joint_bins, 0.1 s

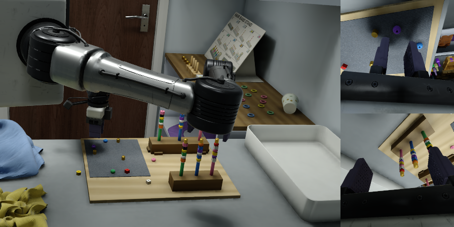R joints 84 45 -93 110 83 -85 20, 490 -199 246, 0 0 -100, -70 71 0, 94. L joints 49 51 -94 133 46 -83 56, 280 187 77, 0 0 -100, 50 87 0, 28. Torso joints 409. Base. Camera -179 -1295 831, 41 82 -39, 91 -40 11

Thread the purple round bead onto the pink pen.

128 128 128 128 128 128 128 255 127 128 128 128 127 128 128 75 128 128 128 128
